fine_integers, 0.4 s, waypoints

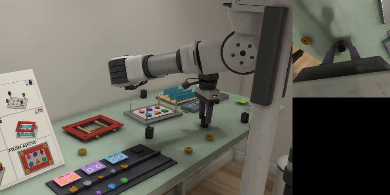R 496 -274 37, 0 -1 -100, 87 -49 0, 42. Base. Camera -99 740 499, 63 -71 -32, -74 -67 3
49636,-27398,3713,27115,15797,-105,4235,0,0,0

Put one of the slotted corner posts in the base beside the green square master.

49640,-27410,3171,27143,15810,-117,4235,3,-8,-1
